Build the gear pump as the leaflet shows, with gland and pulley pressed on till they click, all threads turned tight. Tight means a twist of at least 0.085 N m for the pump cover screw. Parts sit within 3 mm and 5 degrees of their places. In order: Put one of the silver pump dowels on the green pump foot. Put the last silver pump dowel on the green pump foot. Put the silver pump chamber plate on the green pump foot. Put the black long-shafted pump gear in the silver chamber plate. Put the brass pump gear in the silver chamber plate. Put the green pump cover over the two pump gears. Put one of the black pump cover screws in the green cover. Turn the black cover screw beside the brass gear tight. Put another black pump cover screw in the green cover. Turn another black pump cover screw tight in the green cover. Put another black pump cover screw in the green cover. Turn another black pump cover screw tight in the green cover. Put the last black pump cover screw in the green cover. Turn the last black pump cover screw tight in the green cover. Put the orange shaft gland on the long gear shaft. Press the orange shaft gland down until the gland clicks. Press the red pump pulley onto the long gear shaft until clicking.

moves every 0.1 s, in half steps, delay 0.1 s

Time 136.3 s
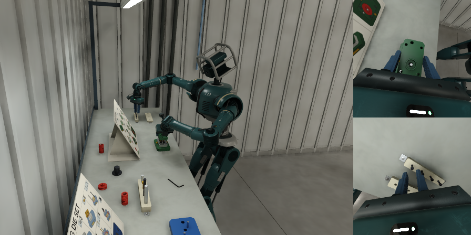C520 R431685768500600500416500554022e497618801 L489684659483570570597500523058e557646574

L501524499
L501522499
L500522500
L500518500
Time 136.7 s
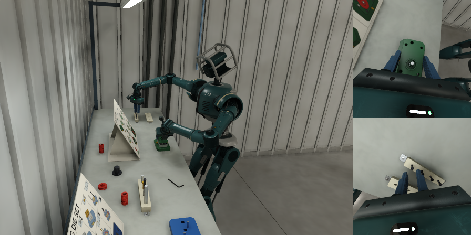C520 R431685768500600500416500554022e497618801 L489690659483570570597500523058e558649574

L500512500
L500504500
hold
L501500499
hold
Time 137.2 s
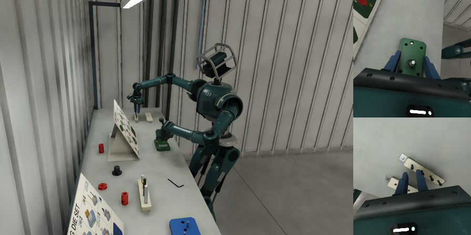C520 R431685768500600500416500554022e497618801 L489691659483570570597501523058e558650574

R500500500500492500500 L500504500500498497514
R500500500500454500500
R500500500500412500500 L501502499
R500500500500390500500 L503494494
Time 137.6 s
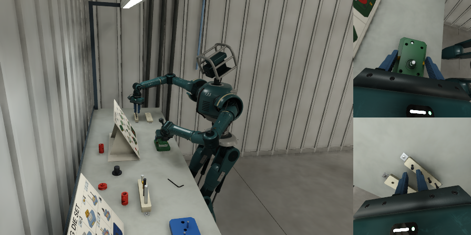C520 R431685768500600500403500525022e497618801 L489692659483570569597500524072e558650574

R500498500500386500500e499498499 L504486490
R500498500500384500500 L505476480
R499498499500384500500 L507468468500498500472
R500500500501384501500 L507460453499486501500
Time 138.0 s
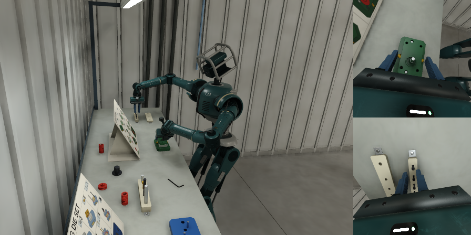C520 R431685767500600500416500446022e497618801 L490687654483570569597500524066e560648572

R500500500501392501500 L505456440499472501500
R500500500500430500500 L506462430499464499500
L507472423499462499500
R500500500500496500500 L507478420499462499500
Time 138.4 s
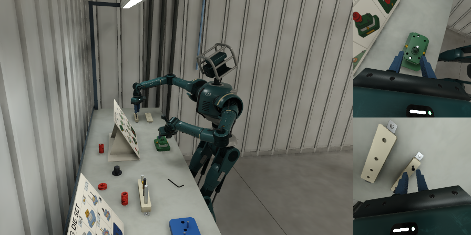C520 R431685768500600500454500411022e497619801 L492680641468571563589500546044e573642566

L507480417499462499500
L508484419499462499500
L508486416499462499500e567470485
Re497494497 L508486416499462499500
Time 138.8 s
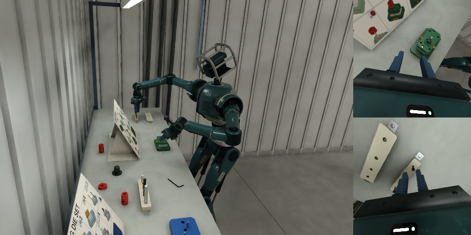C520 R431685768500600500454500411022e498619801 L493676623452572551573500569044e587636562

L510486415499462499500
L511486416499462499500
L511488416499462499500
L511488416499462499500
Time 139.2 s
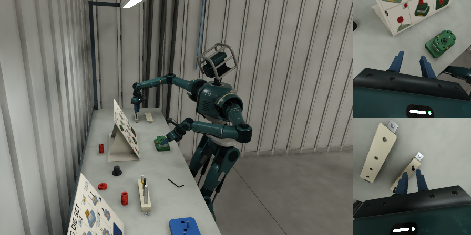C520 R431685768500600500454500411022e497618801 L495673606441573535551500586044e599631561

L510488415499462499500
L512488414499462499500
L512488414499462499500
L512490414499462499500
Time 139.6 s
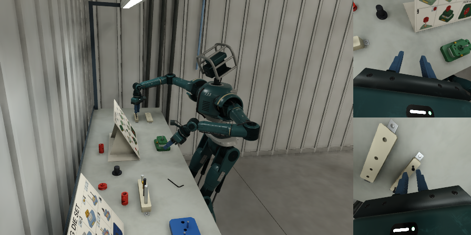C520 R431685768500600500454500411022e497618801 L498671588434573517525500597044e607628562

L512490414499462499500
L514490413500462497500
L514490413501462499500
L515490414500462500500
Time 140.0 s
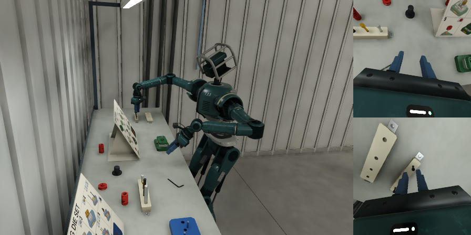C520 R431685768500600500454500411022e497618801 L500668570433574499498499600044e612627563

L515492414499462499500
L515492414499462499500
L515490414500462497500
L517490416500462497500
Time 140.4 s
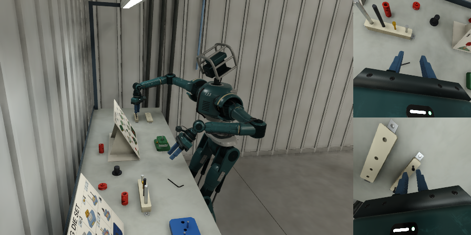C520 R431685768500600500454500411022e497618801 L504667552437575481471500596044e614626563

L517490416499462499500
L517492416500462500500
L517492416501462499500
L518492417501462499500
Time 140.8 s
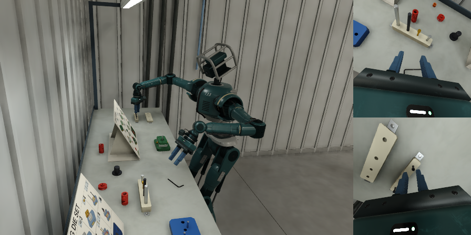C520 R431685768500600500454500411022e497618801 L507665534445576465446500584044e612626563

L518492417499462499500
L520490415499460499500
L518490417501462499500e471500493
L518490420501462499500e467498495
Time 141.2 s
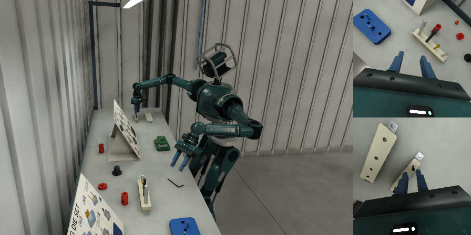C520 R431685768500600500454500411022e497618801 L511663516458577452425500566044e607627562

L517490424500464500500
L514494443500472500500
L509496463500482500500
L505498483499492499500
